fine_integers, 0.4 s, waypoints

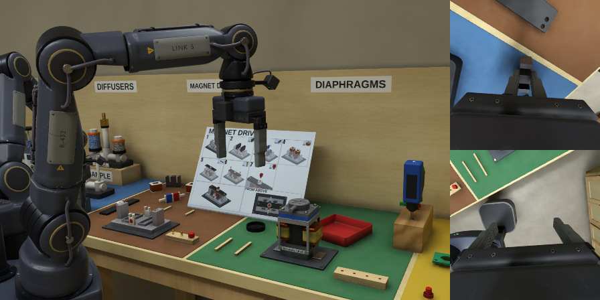R 375 -416 310, 0 0 -100, 0 -100 0, 110. L 324 403 38, 0 0 -100, -70 -71 0, 22. Base. Camera -184 -1082 499, 60 77 -20, 78 -62 -4
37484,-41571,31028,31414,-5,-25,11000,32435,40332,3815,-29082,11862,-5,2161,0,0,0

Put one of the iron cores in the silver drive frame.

37453,-41566,31039,31415,-6,-34,11000,32663,39413,11474,-29321,11287,16,0,-2,0,-1
